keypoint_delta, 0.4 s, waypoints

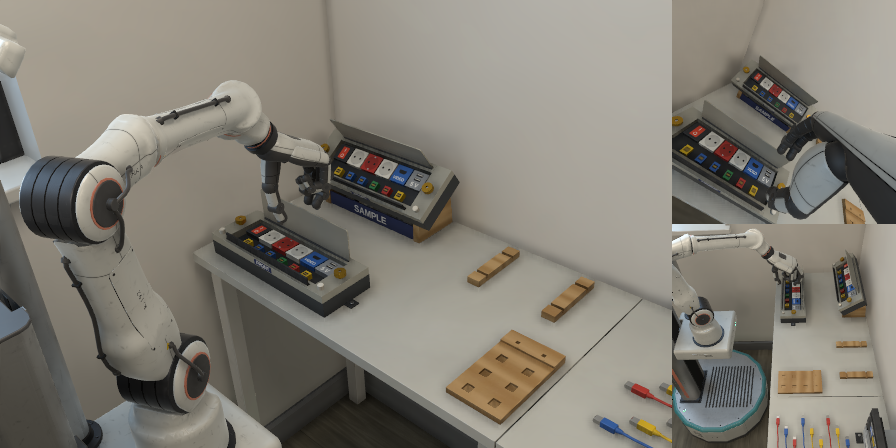R -134 720 1269, 0 100 0, 72 0 69, 60, tips 21 26 176, 34 107 178, 9 107 178, -14 57 94, -30 56 84. Base. Camera 929, -4 52 85, 100 8 0

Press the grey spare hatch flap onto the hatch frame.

done
